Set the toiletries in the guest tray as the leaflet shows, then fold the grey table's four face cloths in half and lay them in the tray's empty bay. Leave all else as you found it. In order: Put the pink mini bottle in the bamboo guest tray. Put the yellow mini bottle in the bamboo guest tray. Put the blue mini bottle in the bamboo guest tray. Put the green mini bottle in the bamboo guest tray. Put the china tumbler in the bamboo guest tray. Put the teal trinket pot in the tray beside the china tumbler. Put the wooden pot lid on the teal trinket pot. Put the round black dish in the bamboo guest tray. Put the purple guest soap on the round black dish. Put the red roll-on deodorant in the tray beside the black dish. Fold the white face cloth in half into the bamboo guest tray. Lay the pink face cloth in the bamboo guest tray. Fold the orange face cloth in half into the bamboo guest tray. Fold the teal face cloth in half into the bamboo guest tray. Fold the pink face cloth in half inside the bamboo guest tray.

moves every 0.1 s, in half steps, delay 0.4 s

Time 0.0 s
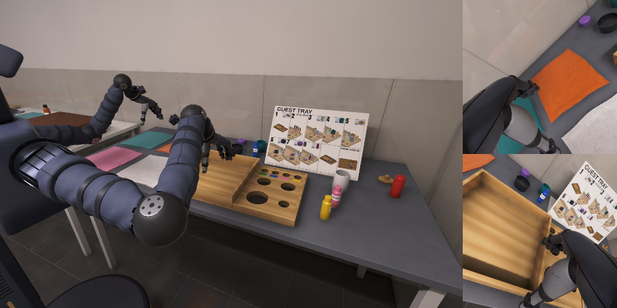C526 R482591422500600500554500584096t515488623i521606624m504606625r487607622l472604602e465568325 L396580519500600500446500416096t515512623i521394624m504394625r487393622l472396602e328590497

hold
R500496500e500496500 L500496500
R500486500e500486500 L500486500e500486500
R500472500e500472500 L500472500e500472500
R498460500e500464502 L498460500e500460500
R498448500e501462504 L498450500e502452500
R500444500e504466509 L500444500e504448501
R500450500e503464505 L500450500e502452500
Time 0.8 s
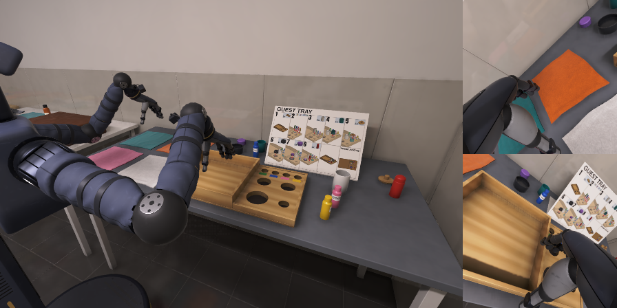C526 R482588422500600500554500584096t515488623i521606624m504606625r487607622l472604602e465565325 L396577519500600500446500416096t515512623i521394624m504394625r487393622l472396602e328587497

R500456500e502460502 L500454500e500454500
R500456500e500454500 L500456500e500456500
R500456500e500454500 L500458500e500458500
R500460500e500458498 L498460500e500460500
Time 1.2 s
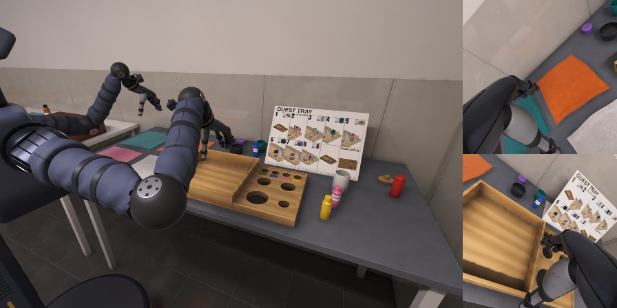C526 R482577422500600500554500584096t515488623i521606624m504606625r487607622l472604602e466557326 L396566519500600500446500416096t515512623i521394624m504394625r487393622l472396602e328576497

R500460500e500462502 L500460500e500460500
R500458500e500460500 L500458500e500458500
R500458500e500456500 L500460500e500458500
R498460500e500456498 L498460500e498460500
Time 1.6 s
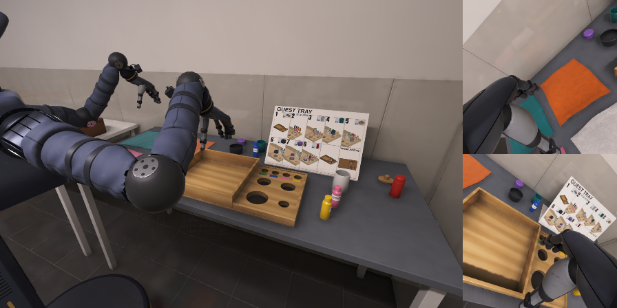C526 R482567422500600500554500584096t515488623i521606624m504606625r487607622l472604602e466548326 L396555519500600500446500416096t515512623i521394624m504394625r487393622l472396602e328567497

R498466500e497450493 L498466500e496464499
R500478500e496452491 L500476500e496474499
R500490500e497474493
Re500494500
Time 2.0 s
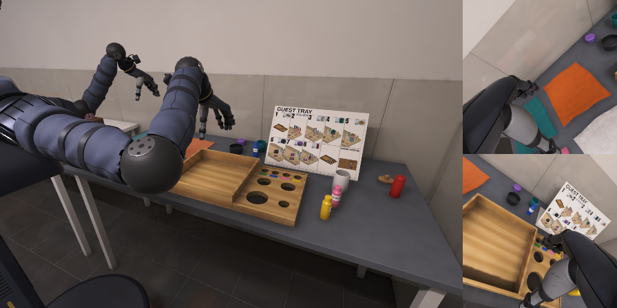C526 R482559422500600500554500584096t515488623i521606624m504606625r487607622l472604602e466539326 L396548519500600500446500416096t515512623i521394624m504394625r487393622l472396602e328558497

hold
hold
hold
hold
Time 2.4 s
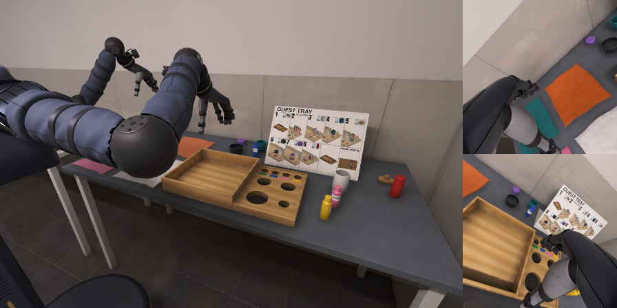C526 R482557422500600500554500584096t515488623i521606624m504606625r487607622l472604602e465533325 L396545519500600500446500416096t515512623i521394624m504394625r487393622l472396602e328555497

B500500495
B500500488
B500500478
B500500470
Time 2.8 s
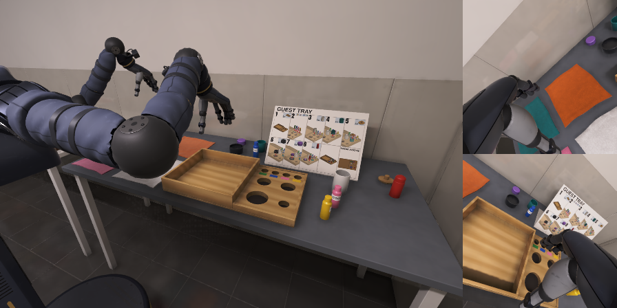C526 R482557422500600500554500584096t515488623i521606624m504606625r487607622l472604602e465533325 L396545519500600500446500416096t515512623i521394624m504394625r487393622l472396602e328555497

R501500496 B500500462
B500500455
R500498498 L500498498 B500500448
L502500498 B500500441
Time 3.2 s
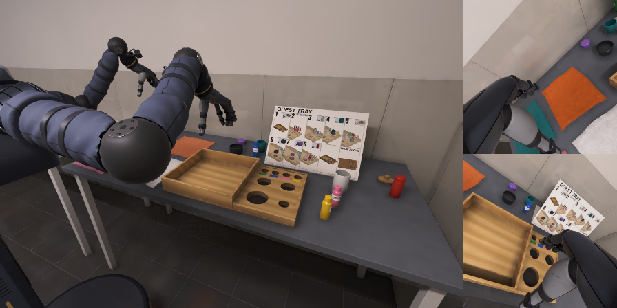C526 R484557414500600500559500581096t515488623i521606624m504606625r487607622l472604602e462533318 L404545516500600500441500419096t515512623i521394624m504394625r487393622l472396602e334555497

L502500498 B500500435
R500500498 B500500430
B500500426
L498498498 B500500422
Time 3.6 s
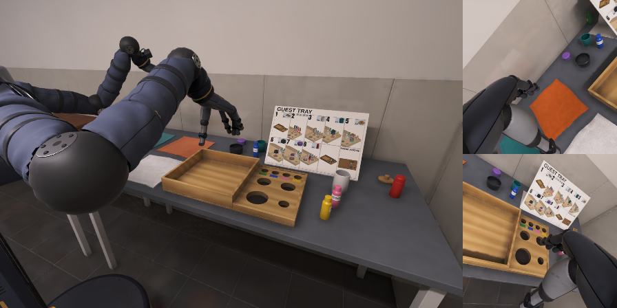C526 R487556391500600500570500571096t515488623i521606624m504606625r487607622l472604602e451531299 L424545504500600500430500429096t515512623i521394624m504394625r487393622l472396602e352555496

B500500419
R498500498 B500500417
B500500416
B500500415
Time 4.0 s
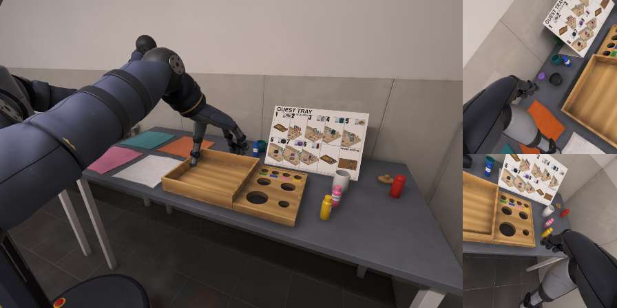C526 R486557358500600500584500554096t515488623i521606624m504606625r487607622l472604602e430531276 L449545481500600500416500446096t515512623i521394624m504394625r487393622l472396602e377555489

B500500416
L500500500 B500500417
B500500419
B500500422
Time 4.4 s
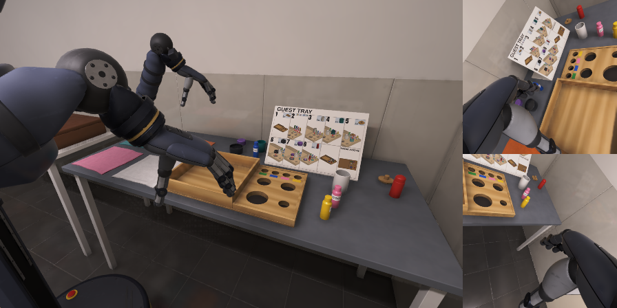C526 R476557321500600500595500532096t515488623i521606624m504606625r487607622l472604602e401529255 L470545450500600500405500468096t515512623i521394624m504394625r487393622l472396602e403555476

B500500427
R500498502 B500500431
B500500436
B500500442
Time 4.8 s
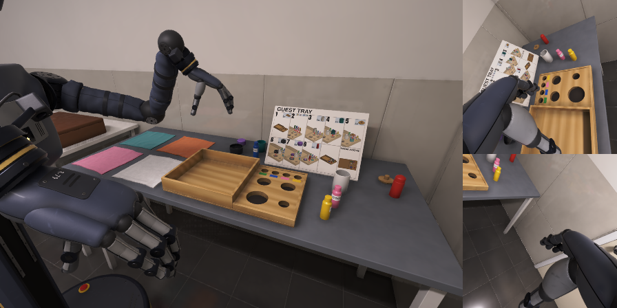C526 R456557285500600500600500505096t515488623i521606624m504606625r487607622l472604602e369529243 L485545411500600500400500495096t515512623i521394624m504394625r487393622l472396602e424555456

L499500504 B500500450
R500500502 B500500457
B500500464
B500500471
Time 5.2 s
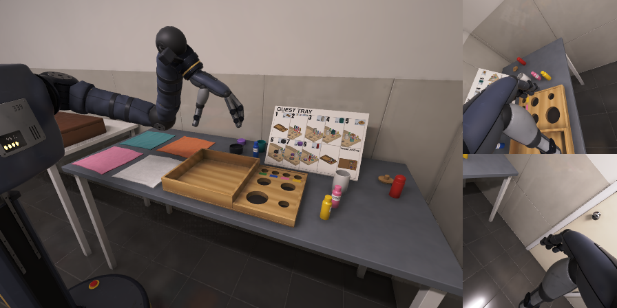C526 R439556267500600500599500489096t515488623i521606624m504606625r487607622l472604602e343531239 L488545386500600500401500511096t515512623i521394624m504394625r487393622l472396602e437555438

R502500502 B500500480
B500500489
L501500504 B501500496
B506500500
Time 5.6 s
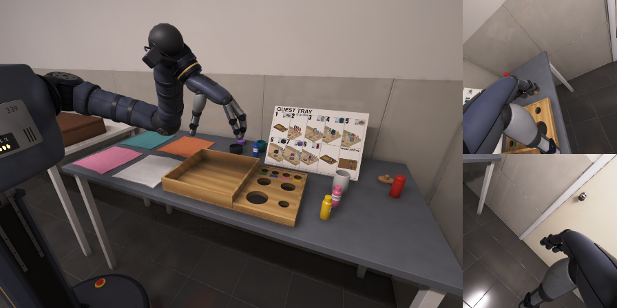C526 R424557255500600500597500477096t515488623i521606624m504606625r487607622l472604602e328531239 L487545368500600500403500523096t515512623i521394624m504394625r487393622l472396602e443555426

B514500501
B522500501
B530500501
R506502499 B538500501
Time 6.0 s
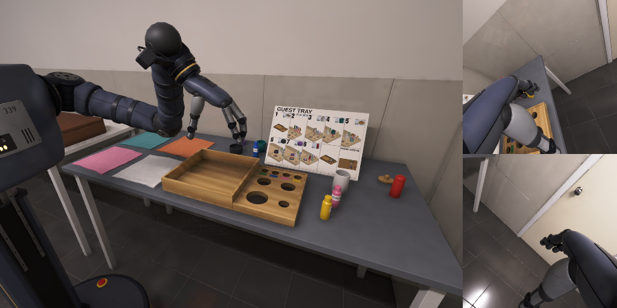C526 R423556254500600500597500476096t515488623i521606624m504606625r487607622l472604602e326532239 L488545367500600500403500524096t515512623i521394624m504394625r487393622l472396602e445555424

B545500501
B552500501
B557500501
B562500501
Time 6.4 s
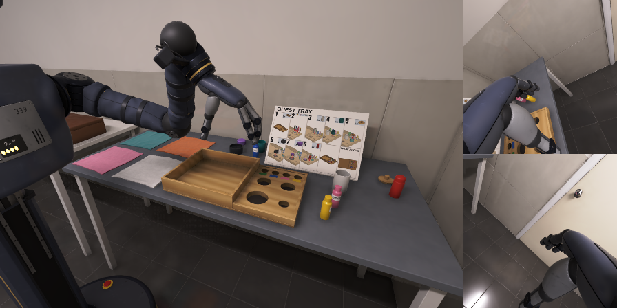C526 R436556252500600500597500476096t515488623i521606624m504606625r487607622l472604602e339533236 L500545364500600500403500524096t515512623i521394624m504394625r487393622l472396602e457555421

R502502498 B566500501
B569500501
B571500501
B573500501
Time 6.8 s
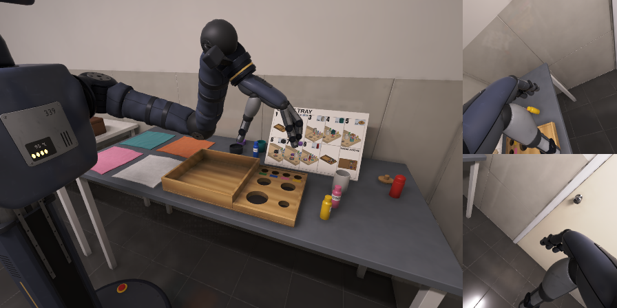C526 R459556246500600500597500476096t515488623i521606624m504606625r487607622l472604602e362533230 L523545359500600500403500524096t515512623i521394624m504394625r487393622l472396602e480555416

B573500501
B571500501
B569500501
B567500501
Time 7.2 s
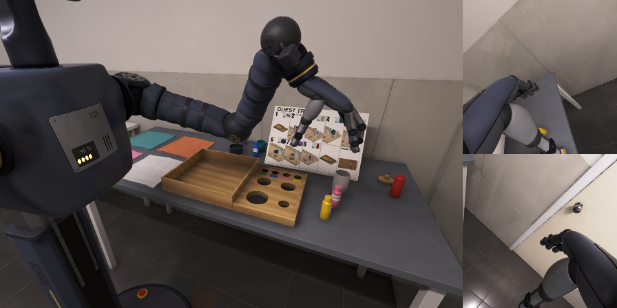C526 R489556239500600500597500476096t515488623i521606624m504606625r487607622l472604602e392533223 L553545352500600500403500524096t515512623i521394624m504394625r487393622l472396602e509555409

B563500501
B558500501
B553500501
B547500501
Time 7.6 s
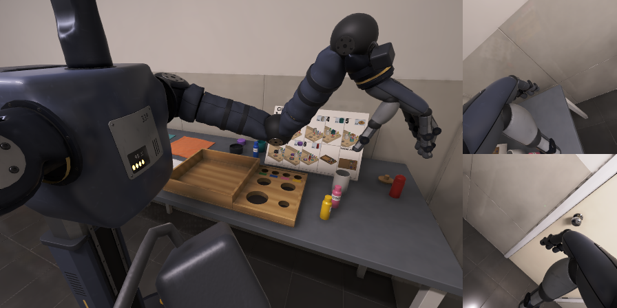C526 R519557232500600500597500477096t515488623i521606624m504606625r487607622l472604602e421533216 L582545345500600500403500523096t515512623i521394624m504394625r487393622l472396602e538555402

B540500500
B532500500
B525500500
B517500500
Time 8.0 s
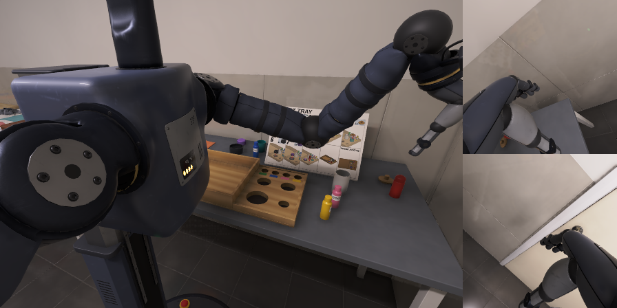C526 R544557227500600500597500477096t515488623i521606624m504606625r487607622l472604602e444533210 L607545340500600500403500523096t515512623i521394624m504394625r487393622l472396602e560555397

hold
hold
hold
hold
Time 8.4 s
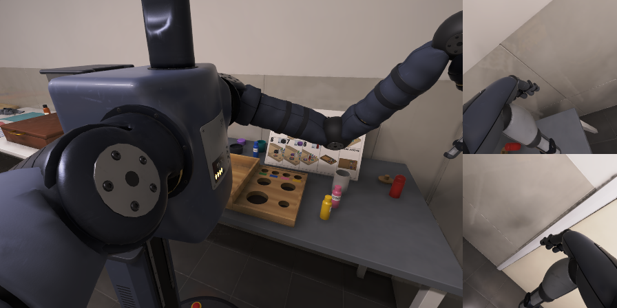C526 R553557224500600500597500477096t515488623i521606624m504606625r487607622l472604602e455533208 L616545338500600500403500523096t515512623i521394624m504394625r487393622l472396602e571555395

hold
hold
hold
hold
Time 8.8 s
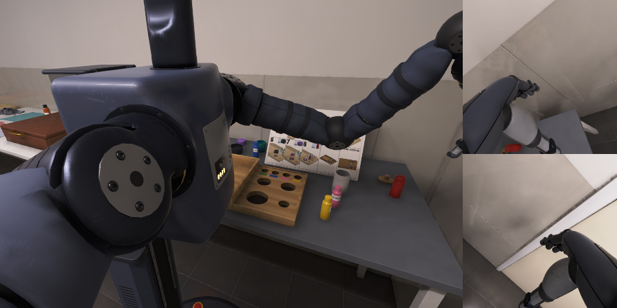C526 R552556225500600500597500477096t515488623i521606624m504606625r487607622l472604602e455533208 L615545338500600500403500523096t515512623i521394624m504394625r487393622l472396602e571555395

hold
B500500503
B502500509
B503500519
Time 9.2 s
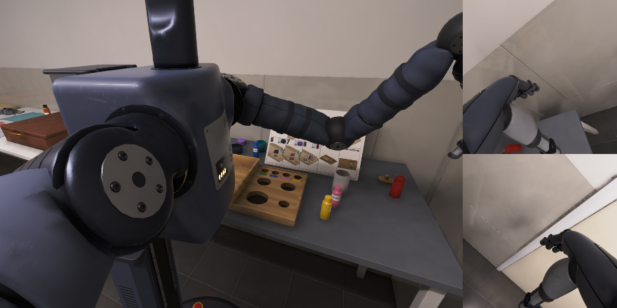C526 R552557224500600500597500477096t515488623i521606624m504606625r487607622l472604602e455533208 L615545338500600500403500523096t515512623i521394624m504394625r487393622l472396602e571555395

B505500528
R504500503 L501500504 B506500537
L501500504 B507500544
R502500502 B508500552
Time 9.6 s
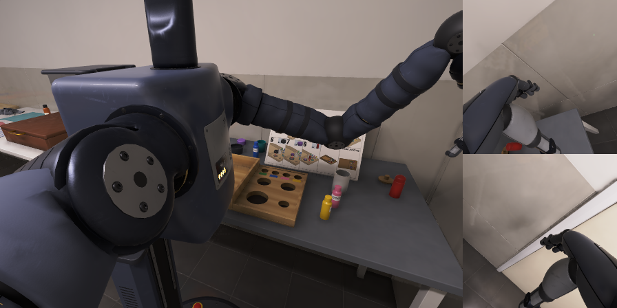C526 R556557226500600500598500479096t515488623i521606624m504606625r487607622l472604602e460533207 L616545341500600500402500521096t515512623i521394624m504394625r487393622l472396602e571555397

B510501559
L499500504 B511501565
R503500505 B512501570
B513501574
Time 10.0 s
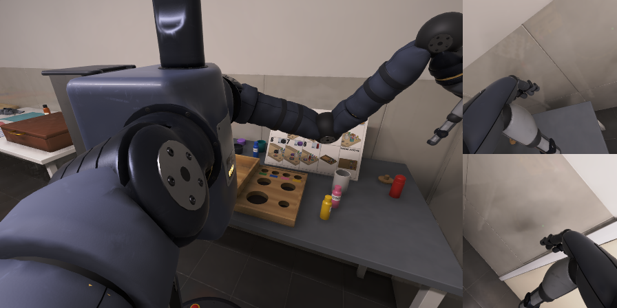C526 R574557239500600500600500492096t515488623i521606624m504606625r487607622l472604602e481534208 L619545360500600500400500508096t515512623i521394624m504394625r487393622l472396602e567555410

B513501578
B513501581
B514501583
B515501584
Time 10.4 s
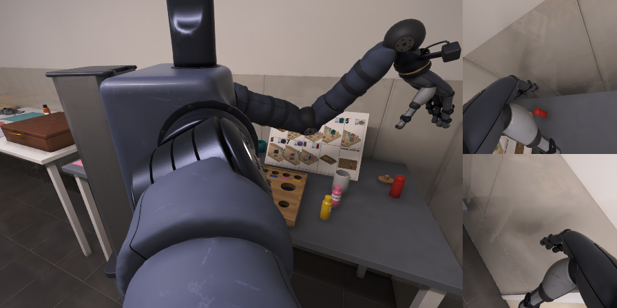C526 R599557264500600500599500513096t515488623i521606624m504606625r487607622l472604602e515535214 L618545392500600500401500488096t515512623i521394624m504394625r487393622l472396602e557555429

B514501583
B514501582
B513501580
B513501578
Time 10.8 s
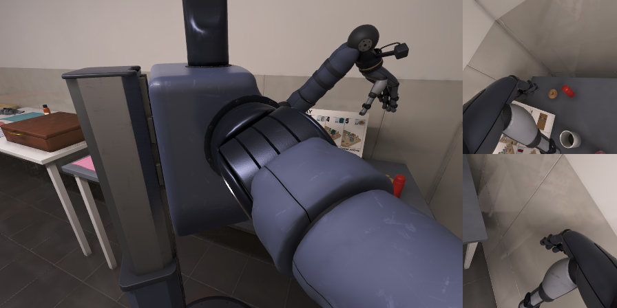C526 R621557299500600500593500536096t515488623i521606624m504606625r487607622l472604602e552535230 L608545427500600500407500464096t515512623i521394624m504394625r487393622l472396602e540555449

B512501574
B512501569
B511501563
B510501556
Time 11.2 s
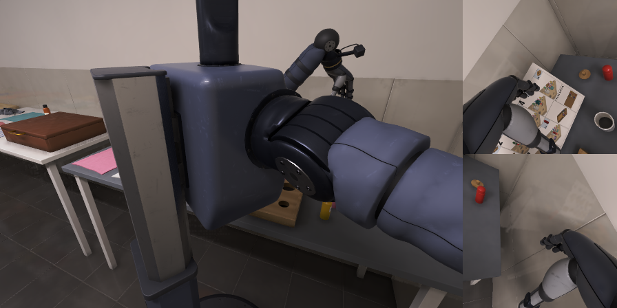C526 R634557337500600500582500557096t515488623i521606624m504606625r487607622l472604602e583535254 L591545459500600500418500443096t515512623i521394624m504394625r487393622l472396602e519555464

L500500498 B508501549
R499498496 B507501541
B505500534
B504500525
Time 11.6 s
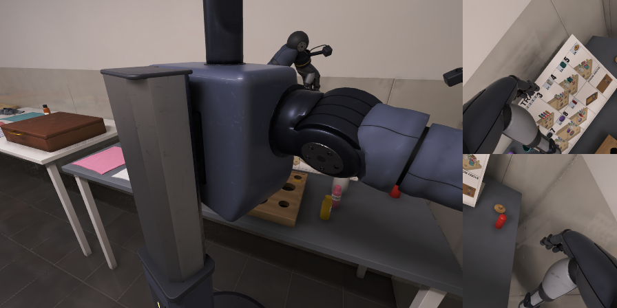C526 R638557370500600500569500572096t515488623i521606624m504606625r487607622l472604602e604535278 L572545481500600500430500428096t515512623i521394624m504394625r487393622l472396602e501555472

L500498498 B503500517
R501500496 L503498496
hold
hold
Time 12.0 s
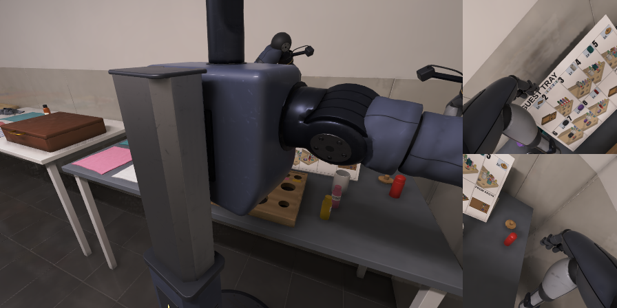C526 R637556388500600500561500579096t515488623i521606624m504606625r487607622l472604602e612534292 L560545492500600500439500421096t515512623i521394624m504394625r487393622l472396602e490555475

hold
hold
R500500502
hold
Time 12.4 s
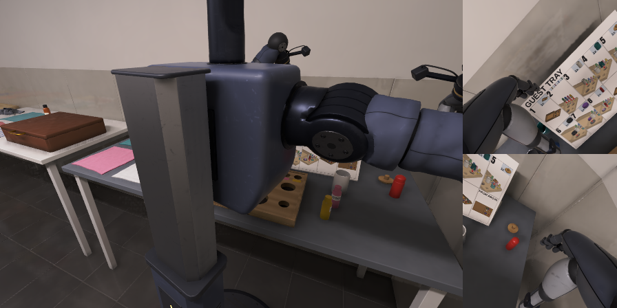C526 R637557389500600500560500580096t515488623i521606624m504606625r487607622l472604602e613533293 L559545492500600500439500420096t515512623i521394624m504394625r487393622l472396602e489555475

hold
hold
hold
Ri501500500m501500500r500484501l500495502
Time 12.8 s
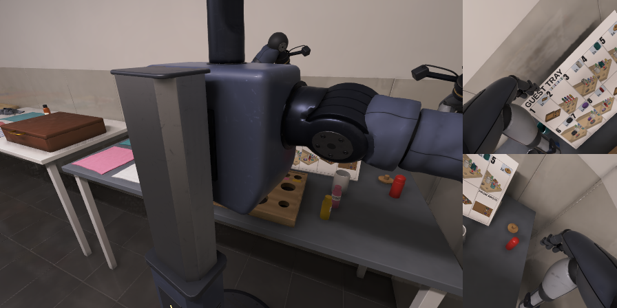C526 R637557389500600500561500580096t515488623i521606624m504606625r487607622l472604602e613533293 L559545492500600500439500420096t515512623i521394624m504394625r487393622l472396602e489555475

Ri502500500r500456492l502471507
Rm502500500r502437465l506442492
Ri502500500r503451448l507441464
Rr502477456l505465455
Rl501491468
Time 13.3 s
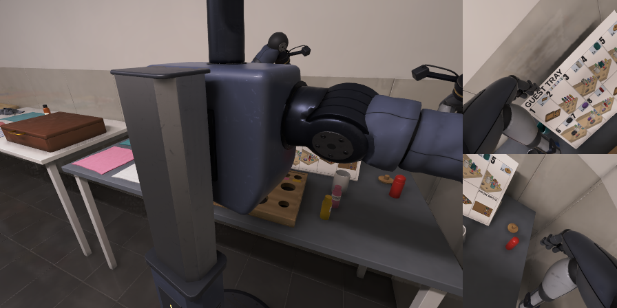C526 R637556389500600500561500580096t515488623i522605624m504606625r487598623l472601604e613533293 L559545492500600500439500420096t515512623i521394624m504394625r487393622l472396602e489555475

Rr500500495l500501486
Rt500502501i500496501m500498500r500500496l501500494
R493504503500498500500t500510501i500486501m500489500l501500496
R484510507500494500500t500511501i500486501m500488500
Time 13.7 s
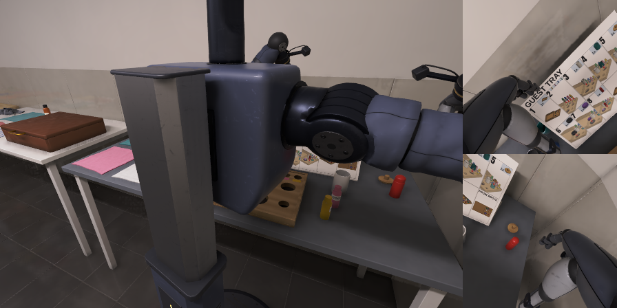C526 R637556389500600500561500580096t515488623i524605624m506606625r490540572l479538569e613533293 L559545492500600500439500420096t515512623i521394624m504394625r487393622l472396602e489555475

R473520513500488500500t500514501i500489500m500488500
R464530518500482500500t500512500i500490500m500488500
R451540524500478500500t500512500i500496500m500488500
R440548530500474500500t500505500i500496500m500495500
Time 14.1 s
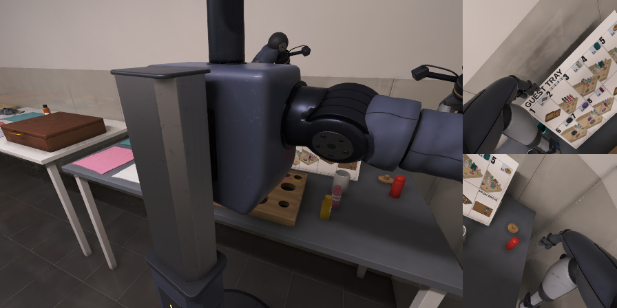C526 R636557389500600500560500580090t515494624i524596626m506600625r490540567l479539560e613533293 L559545492500600500439500420096t515512623i521394624m504394625r487393622l472396602e489555475

R433552534500470500500t500504500i500497500m500496500r500501500
R428556536500468500500t500507500i500496500m500497500r500501499l500500499
R428556536500466500500t500501500i500499500m500498500r500501500l500501500
R428556536502466500500t500507499i500496499m500496499r500500499l500500499
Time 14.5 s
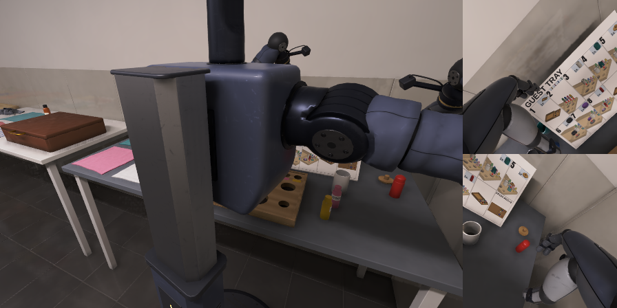C526 R628564393500600500548500588062t515508624i524586626m506585625r490540566l479539560e614538295 L559545492500600500439500420096t515512623i521394624m504394625r487393622l472396602e489555475

R428556536502468500500t500498500i500499500m501500500r500500501l500500501
R429558534500470500500r500499500
R435560531500472500500i500502500m500501500r500500501
R446562527500476502500i500501500
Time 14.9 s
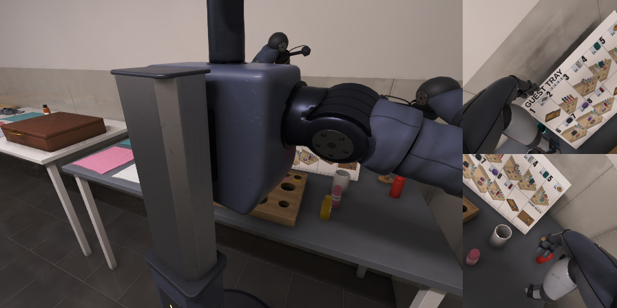C526 R613576401501600500526500597055t515513625i524583626m506582625r490540566l479539559e615550301 L559545492500600500439500420096t515512623i521394624m504394625r487393622l472396602e489555475

R460562519500482502500
R471556513500488500500r500500499
R478554508502492500500l500500499
R484554507502494500500
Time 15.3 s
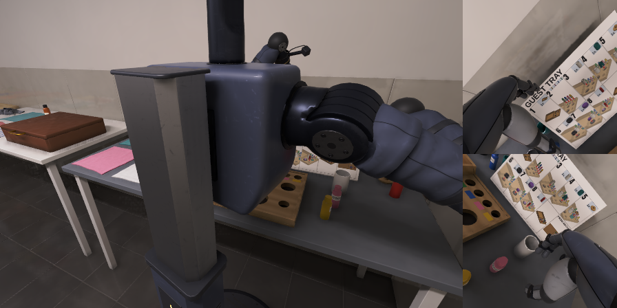C526 R598589408500600500504500600056t515512624i524582625m506582625r490540567l479539560e613562308 L559545492500600500439500420096t515512623i521394624m504394625r487393622l472396602e489555475

R489556504500496500500
R493556505
R493556503
R496554501
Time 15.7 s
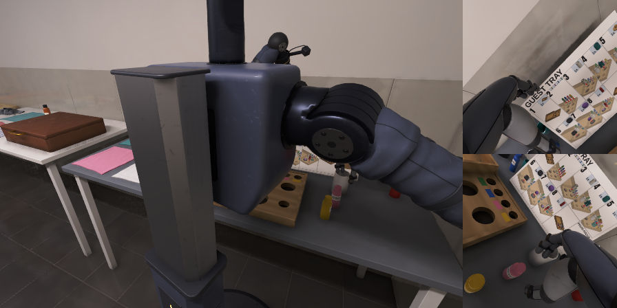C526 R592601410500600500495500600056t515511625i524582625m506582625r490540566l478539560e610569310 L559545492500600500439500420096t515512623i521394624m504394625r487393622l472396602e489555475

R498542500
R498528500
R498514500
hold
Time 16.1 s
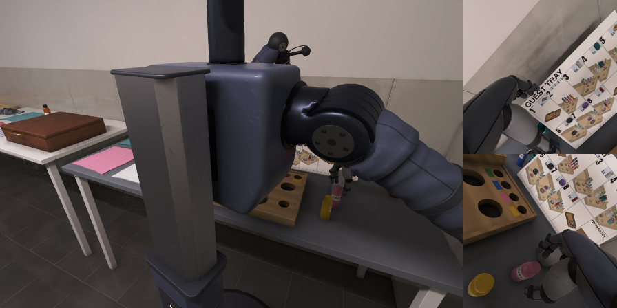C526 R591613411500600500494500600056t515511625i524582625m506582625r490540566l478539559e607573309 L559545492500600500439500420096t515512623i521394624m504394625r487393622l472396602e489555475

hold
R500500500t500502500i500498500m500498500
Rt500505500i500495500m500495500
hold
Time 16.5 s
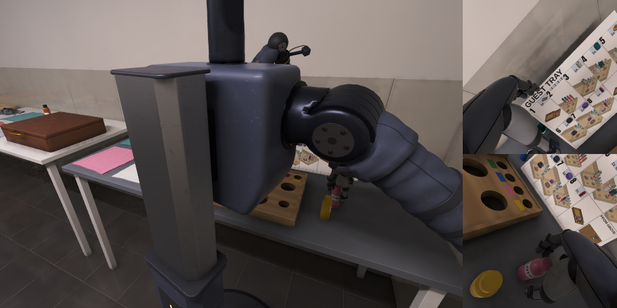C526 R591619411500600500494500600056t515511625i524582625m506582625r490540566l478539559e606574309 L559545492500600500439500420096t515512623i521394624m504394625r487393622l472396602e489555475

Rt500505500i500495500m500495500
Rt500504500i500495500m500496500
Rt500504500i500495500m500496501
Rt500504500i500495500m500496501
Rt500504500i500495500m500495500
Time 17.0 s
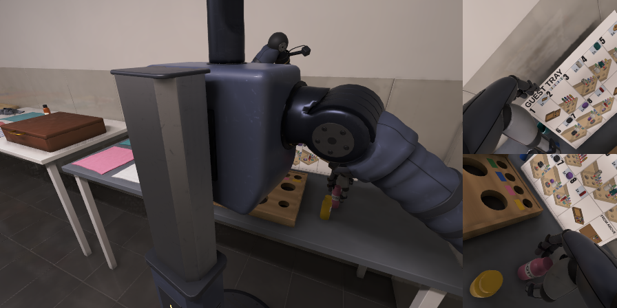C526 R591619411500600500494500600047t515516625i524577625m506577625r490540566l478539559e606574309 L559545492500600500439500420096t515512623i521394624m504394625r487393622l472396602e489555475

Rt500504500i500495500m500494500
Rt500505500i500495500m500494500
Rt500505500i500495500m500495500
Rt500505500i500495500m500494500
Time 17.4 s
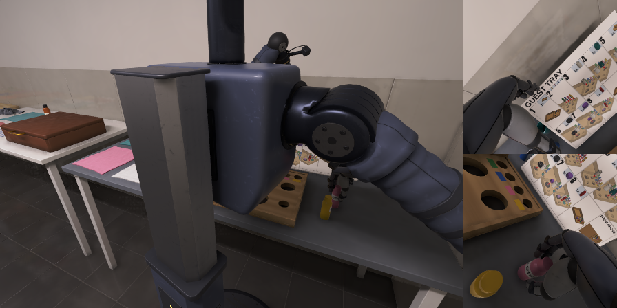C526 R591619411500600500494500600035t515521625i524570626m506571626r490540566l478539559e606574309 L559545492500600500439500420096t515512623i521394624m504394625r487393622l472396602e489555475

Rt499505500i500494500m500494500
Rt500503499i500498499m500499499
Rt500510498i499496499m500497498r500500499l501500499
Rt502517495i499494497m500494496r500500497l501500497
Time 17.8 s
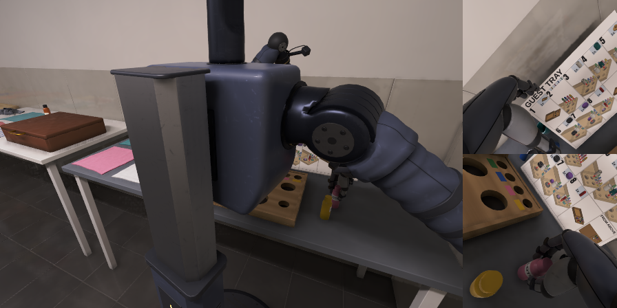C526 R591619411500600500494500600026t516525625i524566626m506565626r490540566l478539559e606574309 L559545492500600500439500420096t515512623i521394624m504394625r487393622l472396602e489555475

Rt502519495i498492498m500492497
Ri499490497m500491497r500500497
Rr500500497l501501498
Rl501501498
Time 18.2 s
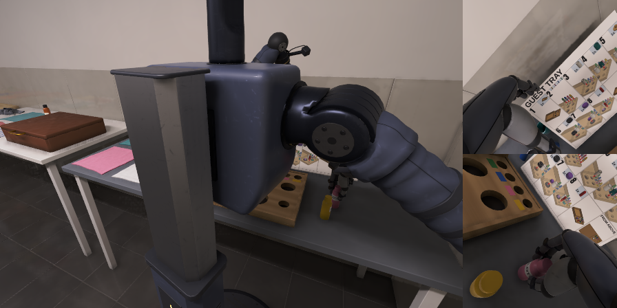C526 R591619411500600500494500600024t515526625i524565626m506565625r490540565l479539558e606575309 L559545492500600500439500420096t515512623i521394624m504394625r487393622l472396602e489555475

Rr500500497l501501498
R500498500t502518495r500500497l500500498
R500492500
R500482500r500501498l500500498
